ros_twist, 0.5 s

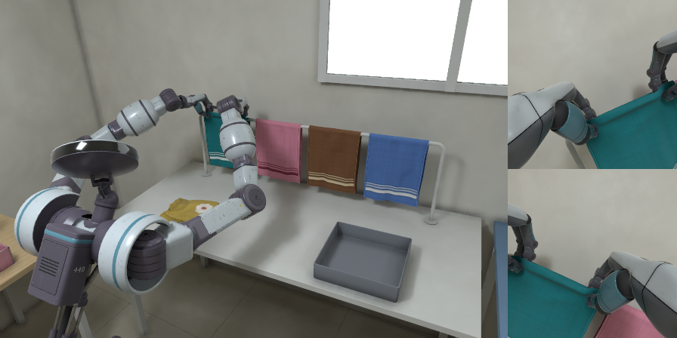R 1038 -14 1191, 49 20 -84, 86 -1 50, 0, tips 22 50 152, 30 68 154, 6 68 153. L 1038 175 1188, 49 -20 -85, -87 0 -50, 0, tips 22 -51 152, 30 -69 154, 6 -63 155. Base. Camera -558 -940 1816, 79 43 -44, 46 -89 -4

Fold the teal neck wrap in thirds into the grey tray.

right_twist: {linear: {x: -0.017, y: -0.001, z: -0.059}, angular: {x: 0.00, y: -0.58, z: -0.01}}
right_gripper: {position: 0.000}
right_thumb: {thumb_x: 0.000, thumb_y: 0.000, thumb_z: 0.000}
right_index: {index_x: 0.000, index_y: 0.000, index_z: 0.000}
right_middle: {middle_x: 0.000, middle_y: 0.000, middle_z: 0.000}
left_twist: {linear: {x: -0.015, y: 0.000, z: -0.058}, angular: {x: 0.01, y: -0.59, z: 0.02}}
left_gripper: {position: 0.000}
left_thumb: {thumb_x: 0.000, thumb_y: -0.002, thumb_z: -0.002}
left_index: {index_x: -0.002, index_y: 0.002, index_z: -0.002}
left_middle: {middle_x: -0.001, middle_y: 0.002, middle_z: -0.001}
cmd_vel: {linear: {x: 0.000, y: 0.000}, angular: {z: 0.000}}
